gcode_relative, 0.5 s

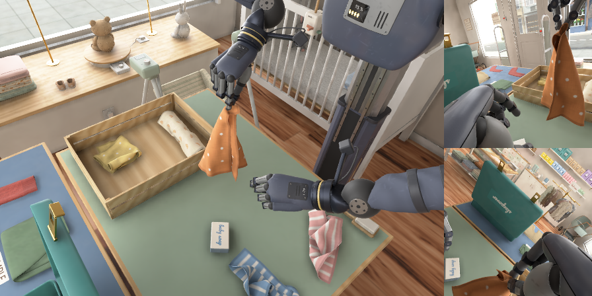R 479 -87 1154, 20 4 -98, 96 16 21, 0, tips 14 36 124, 18 49 125, 6 45 62, -10 43 56, -22 42 51. L 495 74 1014, -10 -58 -81, -75 58 -32, 28, tips 15 -17 125, 15 -77 126, 6 -43 75, -10 -40 66, -22 -39 60. Base. Camera 872 328 1604, -46 -51 -72, -76 65 3

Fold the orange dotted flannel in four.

T2 G91 G1 X14.1 Y-41.9 Z-0.2 A-4.1 B13.5 C1.5 S28.1
